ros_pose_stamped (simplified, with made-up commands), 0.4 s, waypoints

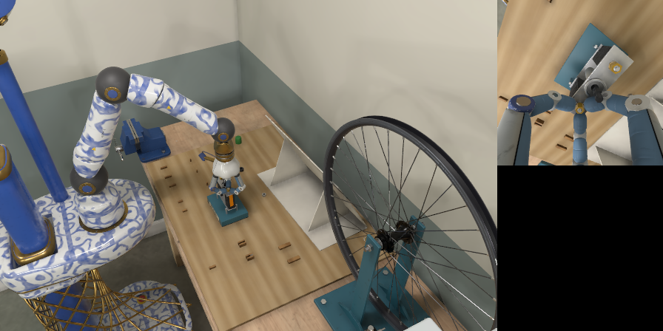R 460 -127 132, 0 0 -100, 100 8 0, 14, tips 0 -15 133, 13 7 132, -13 8 132. Base. Camera 127 -1099 1140, 29 69 -66, 90 -42 -4
pose: {position: {x: 0.4600, y: -0.1274, z: 0.1324}, orientation: {x: -0.677, y: -0.736, z: 0.002, w: 0.001}}
gripper: {position: 0.0141}
thumb: {thumb_x: 0.0000, thumb_y: -0.0152, thumb_z: 0.1325}
index: {index_x: 0.0127, index_y: 0.0074, index_z: 0.1316}
middle: {middle_x: -0.0132, middle_y: 0.0076, middle_z: 0.1325}
base: {forward: 0.0000, left: 0.0000, turn_left: 0.000}

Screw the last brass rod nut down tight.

pose: {position: {x: 0.4589, y: -0.1275, z: 0.1323}, orientation: {x: -0.686, y: -0.727, z: 0.001, w: 0.001}}
gripper: {position: 0.0047}
thumb: {thumb_x: 0.0000, thumb_y: -0.0103, thumb_z: 0.1327}
index: {index_x: 0.0096, index_y: 0.0054, index_z: 0.1328}
middle: {middle_x: -0.0091, middle_y: 0.0046, middle_z: 0.1327}
base: {forward: 0.0000, left: 0.0001, turn_left: 0.000}
